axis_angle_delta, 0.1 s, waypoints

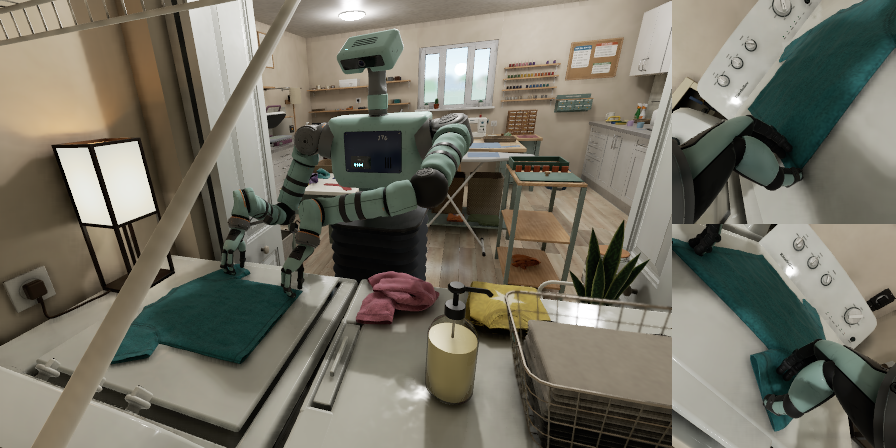R 423 -319 26, 0 -1 -100, 100 0 0, 31, tips 13 18 104, 17 61 106, 4 61 105. L 474 -94 26, 0 0 -100, -99 14 0, 24, tips 12 -21 105, 18 -58 105, 4 -58 105. Base. Camera 1094 303 470, -86 -38 -35, -38 92 -6

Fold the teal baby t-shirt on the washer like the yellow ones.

right position: 0.0 0.0 -0.3; gripper: 3.0; thumb: 0.0 0.0 0.0; index: 0.0 0.0 -0.1; middle: 0.0 0.0 0.0
left position: -0.1 0.0 -0.4; gripper: 2.4; thumb: 0.0 0.0 0.0; index: 0.0 0.0 0.0; middle: 0.0 0.0 0.0
base: 0.0 0.0 0.0
